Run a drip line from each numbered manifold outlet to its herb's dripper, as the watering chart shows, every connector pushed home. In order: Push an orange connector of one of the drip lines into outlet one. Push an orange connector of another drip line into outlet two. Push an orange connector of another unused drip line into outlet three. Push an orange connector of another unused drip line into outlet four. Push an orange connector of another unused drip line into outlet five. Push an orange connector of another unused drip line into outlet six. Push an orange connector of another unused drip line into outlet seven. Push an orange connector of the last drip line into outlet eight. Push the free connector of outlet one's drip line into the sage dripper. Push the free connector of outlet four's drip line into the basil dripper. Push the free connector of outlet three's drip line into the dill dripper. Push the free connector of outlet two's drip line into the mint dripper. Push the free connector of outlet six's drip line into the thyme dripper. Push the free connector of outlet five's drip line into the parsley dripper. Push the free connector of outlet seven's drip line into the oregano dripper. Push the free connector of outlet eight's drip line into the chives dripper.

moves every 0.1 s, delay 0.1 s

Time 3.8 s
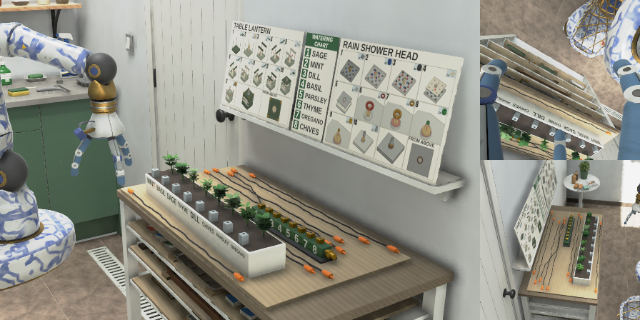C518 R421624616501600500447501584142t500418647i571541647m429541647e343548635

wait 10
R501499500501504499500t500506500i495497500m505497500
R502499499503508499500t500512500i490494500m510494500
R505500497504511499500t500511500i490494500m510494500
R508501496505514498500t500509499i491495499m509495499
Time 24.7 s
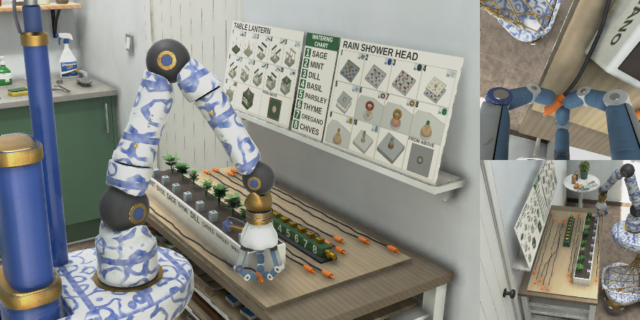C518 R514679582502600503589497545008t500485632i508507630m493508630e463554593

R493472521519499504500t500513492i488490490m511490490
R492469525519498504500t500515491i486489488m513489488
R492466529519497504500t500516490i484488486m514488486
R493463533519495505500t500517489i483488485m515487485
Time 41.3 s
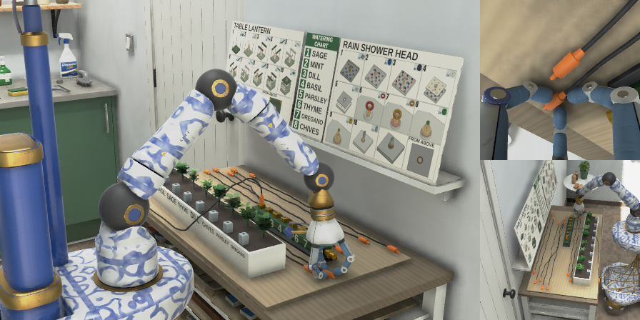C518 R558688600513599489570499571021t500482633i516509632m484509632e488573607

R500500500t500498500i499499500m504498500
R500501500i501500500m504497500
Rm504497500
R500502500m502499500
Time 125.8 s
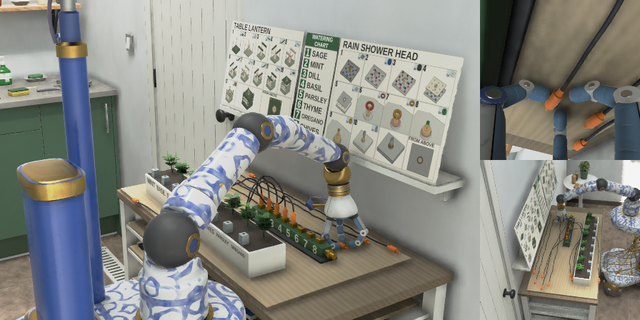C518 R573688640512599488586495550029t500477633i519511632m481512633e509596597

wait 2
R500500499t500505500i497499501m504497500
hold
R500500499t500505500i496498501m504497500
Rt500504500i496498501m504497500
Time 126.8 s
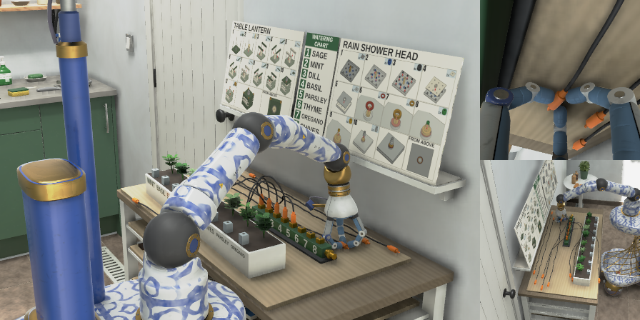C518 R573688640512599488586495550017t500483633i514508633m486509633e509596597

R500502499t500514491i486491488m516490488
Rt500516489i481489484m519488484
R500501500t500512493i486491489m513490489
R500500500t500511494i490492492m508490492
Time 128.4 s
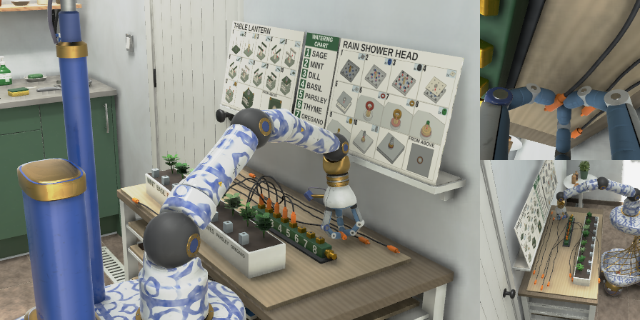C518 R572681642511599490586496551009t500485632i509508630m495509630e508592596

R484471510514494511500t500513493i488490490m509489491
R483471509515494512500t500515491i486489487m511488488
R483473507515494512500t500516489i484488485m512487486
R484476505514494513500t500517489i483487484m513486485
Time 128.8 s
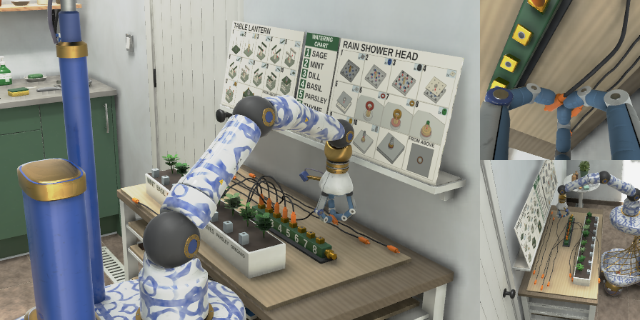C518 R565670646497600508582497558008t500485632i509508630m496509630e510583588

R484479503515493513500
R485483502515493513500
R486486500515493513500
R487490500515494513500
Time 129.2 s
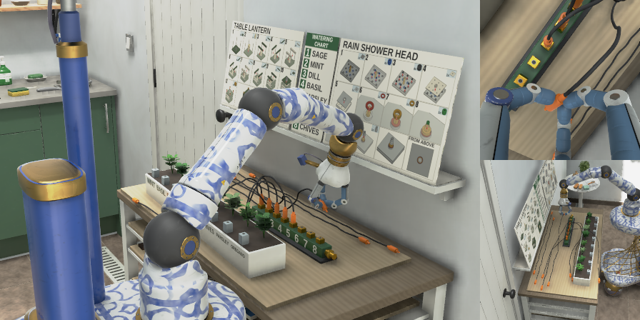C518 R558661648479594527576498565008t500485632i508508630m496509630e513578579

R488493499515494512500
R489496497515493512500
R490499497515493513500
R491502497515494513500
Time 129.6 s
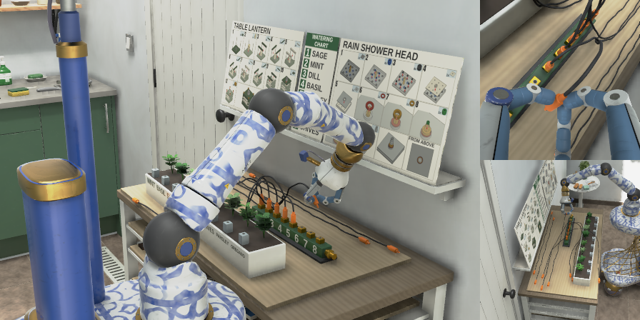C518 R552657648460581543570496571008t500485632i508508630m496509630e519577572

R491504497515494513500
R492506496515493512500
R493508496515493512500e521522494
R494509496515494512500e521525496
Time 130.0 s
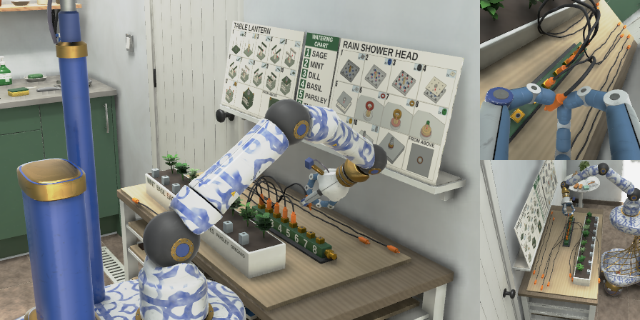C518 R547658647443562554564492577008t500485632i508508630m496509630e527583567

R495510496514494512500
R495510497514493512500
R496509497514493512500t500516490i485488486m511487487
R497508498513495510500t500514491i487489488m510488489
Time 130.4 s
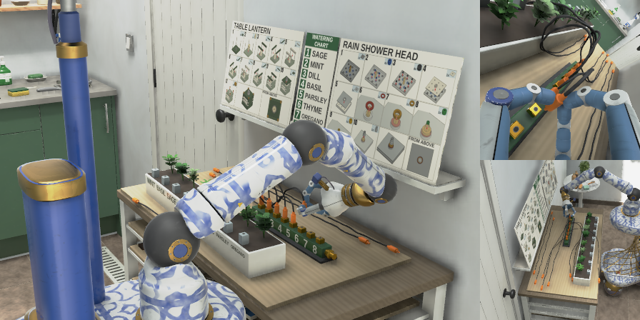C518 R545662646429540558558486580008t500485632i508508630m496509630e536594565

R498506498510496508500t500516490i485488486m511487487
R499503499505498505500t500513492i489490490m508489491
R500501500502499502500
hold
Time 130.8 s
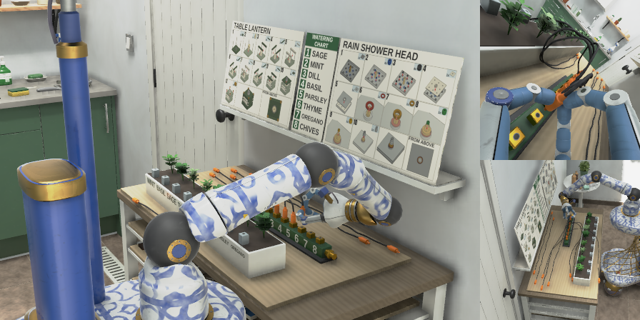C518 R543664645422523558555481582008t500485632i508508631m496509630e541605564

hold
R500506498
R501511497499500499500
R501511499
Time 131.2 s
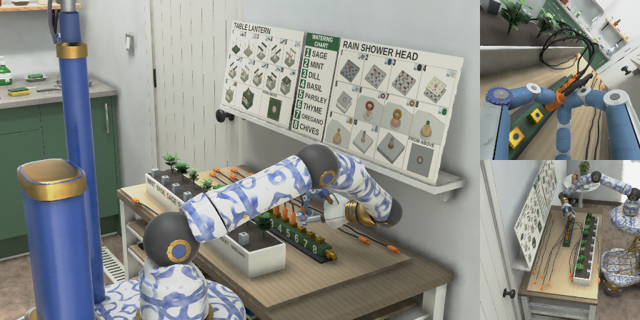C518 R543665645421522558554481582008t500485632i508508631m496509630e541606564

R499508502
R498506503
R499505503
R500505501
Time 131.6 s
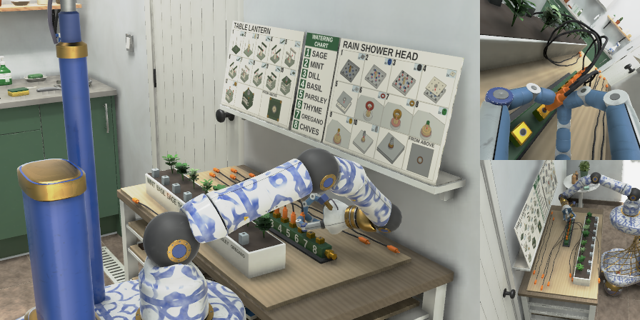C518 R543669645422523557554481582008t500485632i508508631m496509630e542608565

R500506500
R500505499t500514492i487489489m509489490
Rt500515491i485488487m511488488
Rt500517490i484487485m512487486
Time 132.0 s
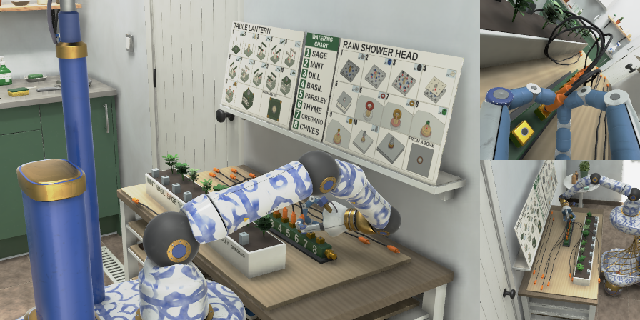C518 R543670646421523557554481582008t500485632i509508631m496509630e542609566

Rt500517488i482487483m513486484
R500502500
R500505500
R501508500
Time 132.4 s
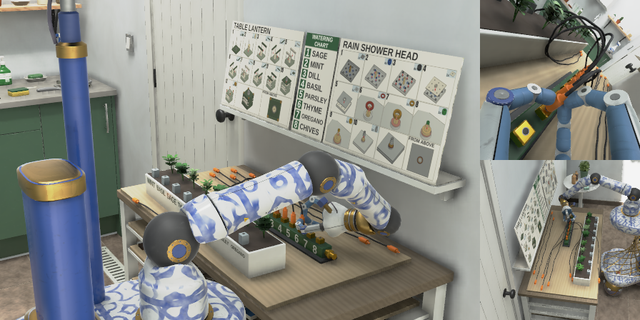C518 R543670646422523557554481582008t500486632i508508631m496509630e542609566

R501510500
R501511500
hold
hold
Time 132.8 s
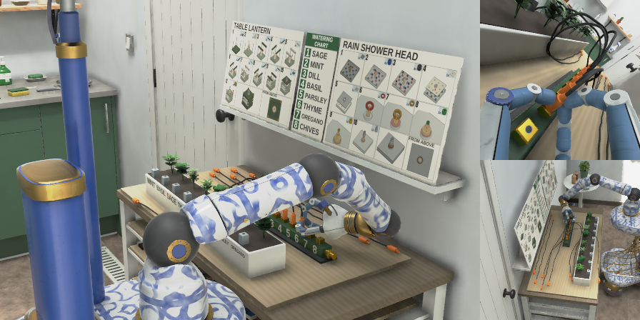C518 R543672646421523557554481582008t500486632i509508631m497509630e543611566

hold
R500503501
R500500501
R500498500
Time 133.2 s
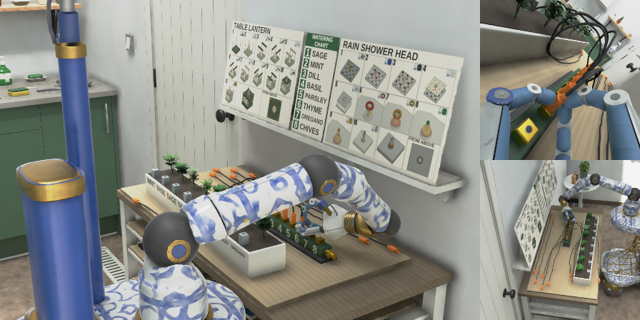C518 R543672646422524557554481582008t500486632i509508631m497509630e542611566

R500497500
Rt500516490i484488486m512487486
Rt500514492i487489489m509489489
Rt500515491i485488487m511488487
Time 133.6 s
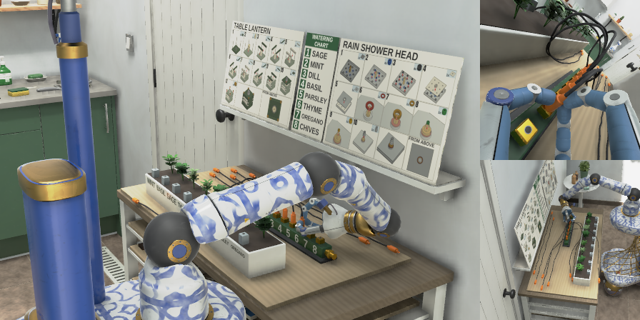C518 R543672646422524557554481582007t500486632i508508631m496508630e542610566

Rt500517489i484487485m513486485
Ri483487484m514486484
R500499500t500512492i489491489m509492490
Rt500501498i502498498m496499498
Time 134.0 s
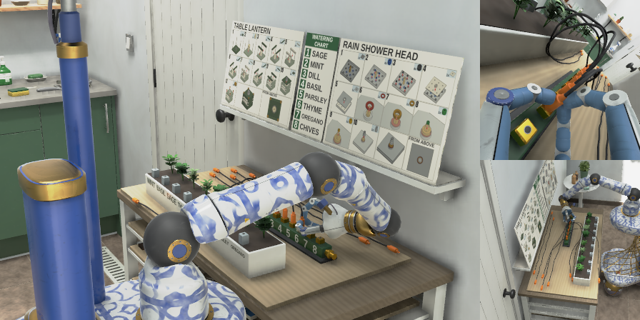C518 R543672646422523557554481582007t500485632i508508631m496508631e542610566

R500500500t500493501i511503501m487504501
Rt500492501i512504502m485505502
Rt500492501i513504502m486503503
R500500500t500497500i506502502m494501502
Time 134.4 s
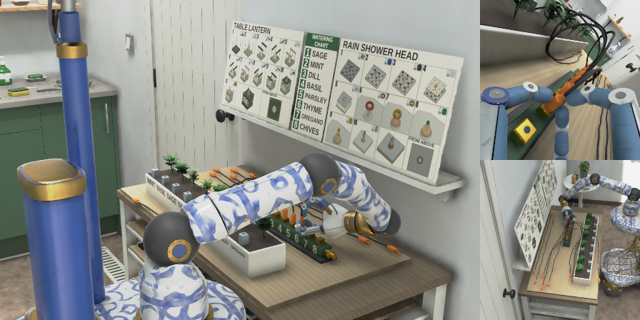C518 R543672646422523557554481582022t500480633i515510631m486511631e542610566

R501498499i501500501
R502495497t500501500i499499500
R504492493
R506491490499501500500
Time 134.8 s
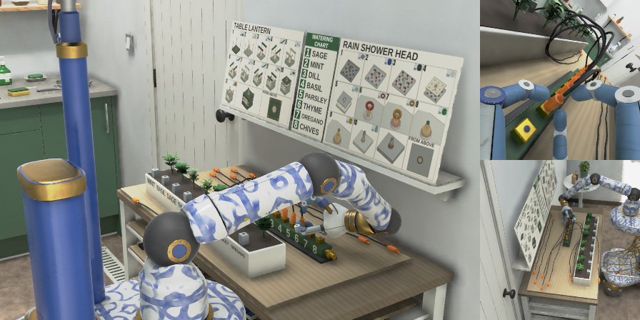C518 R544671645422523557554481582031t500477633i521512633m480512633e542610565

R506492490497502497500
R504492491495504494500
R505489491492506491500
R507487488490508489500
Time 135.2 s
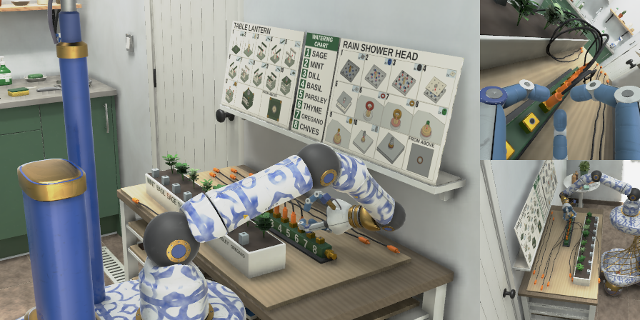C518 R546667642425529559556482581030t500477633i520511633m480512633e541603562

R508486487489509488500
R509486487489508488500
R511485489489508488500
R512486490489508488500
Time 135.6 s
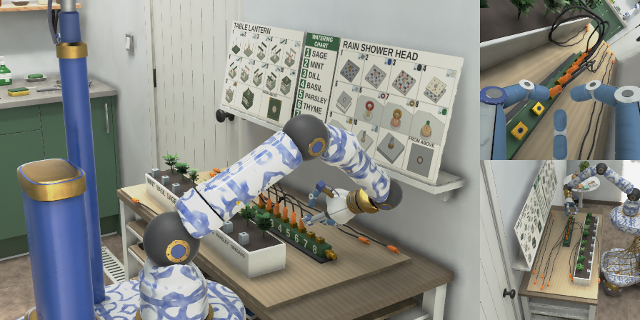C518 R550662636439549562563484576030t500477633i520511633m480512633e533586558

R513486491489508488500
R514488493488508488500
R516490496488509487500
R516492499489509488500
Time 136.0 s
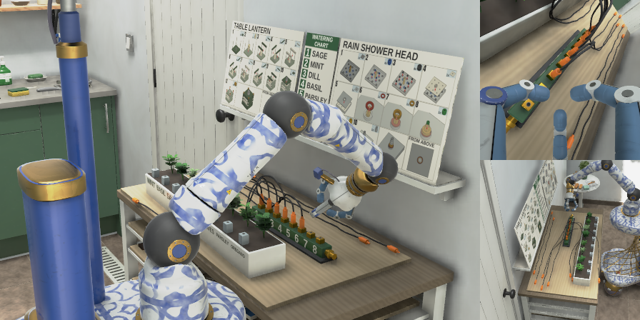C518 R556657633456568559570484570030t500477633i520511633m480512633e524574557

R517494502489508488500
R518498505489508488500
R519502508489509487500
R519505512489509487500
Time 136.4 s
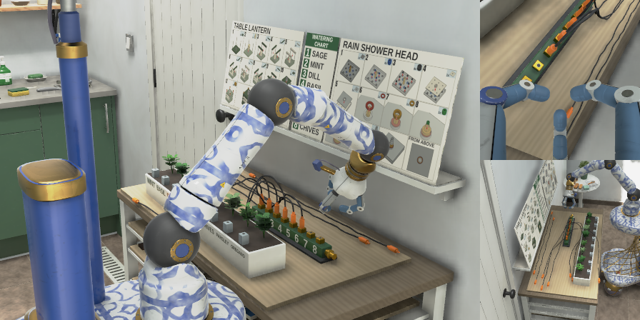C518 R564655633477583551575482564030t500477633i520511633m480512633e517569561

R519509516489509487500
R519514518489509488500
R519519520489509488500
R519525521489509487500
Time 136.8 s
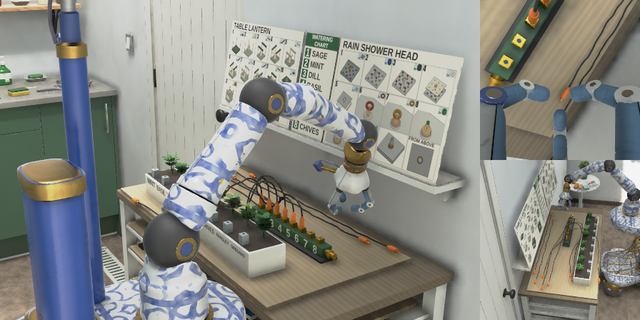C518 R573659639498592539579478557030t500477633i520511633m480512633e513571570

R518531521489509487500
R516534519489509487500
R512532515491507489500
R508527510493505491500
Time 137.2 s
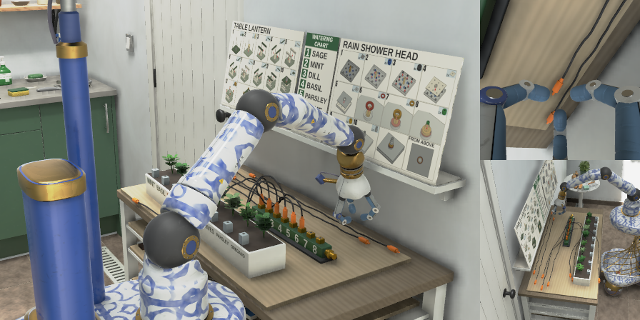C518 R581671647518596523582472550030t500477633i520511633m480512633e511581585

R505516504496503494500
hold
hold
hold
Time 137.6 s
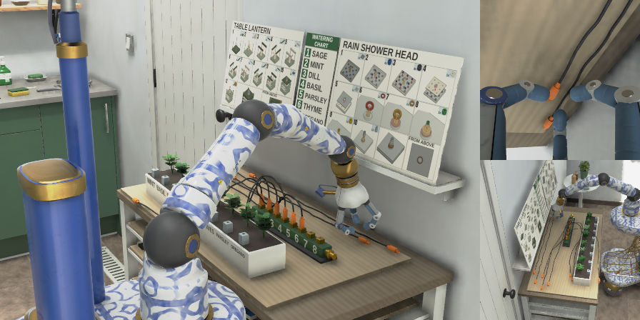C518 R584678649527595516582469548030t500477633i520511633m480512633e509587591

hold
hold
R500501500
R500501499
hold
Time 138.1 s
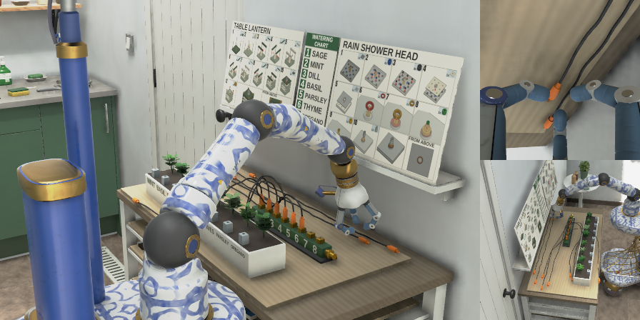C518 R584678649527595516582469548030t500477633i520511633m480512633e509587591

hold
hold
Rt500509502i493497502m507496502
R500500500t500509505
Rt500515497i494497502m506496502
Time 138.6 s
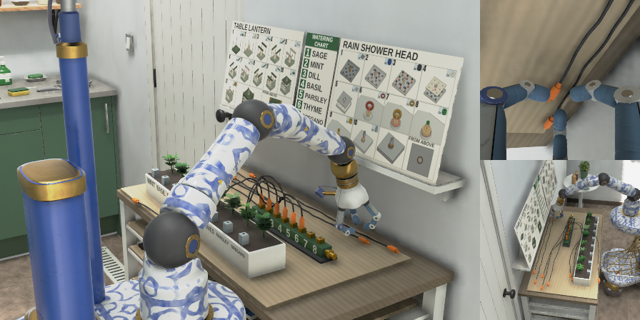C518 R584678649527595516582469548027t500479634i519511633m481511634e509587591

Rt500520489i498499503m501499503
Rt500519489i501500504m499501504
Rt500518487i502501504m498501504
Rt500516485i503502504m497502504
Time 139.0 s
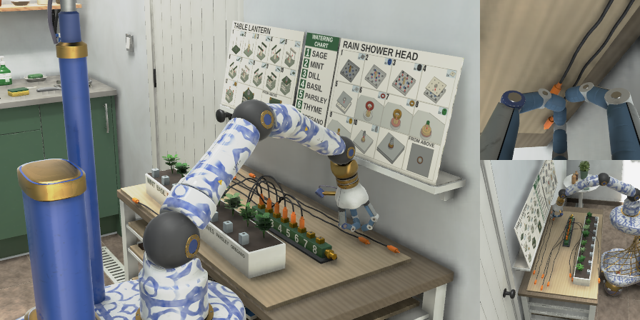C518 R584678649527595516582469548008t500502627i514509637m485509638e509587591

Rt500515485i503502504m496502504
Rt500513486i504502504m496502504
Rt500511488i504502504m496502504
Ri504502504m496502504
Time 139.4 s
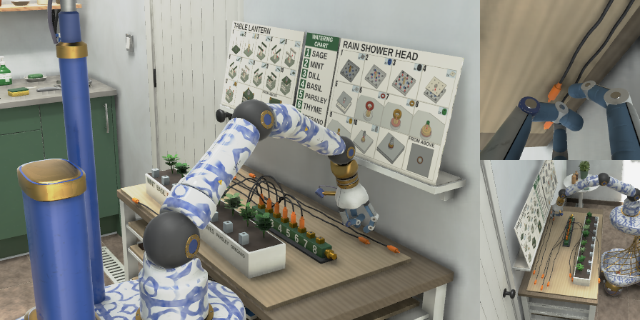C518 R584678649527595516582469548027t500521609i519511643m481511643e509587591

hold
R499501503t500501499
R496508517500499501500t500500501
R493516529500498501500t500500501
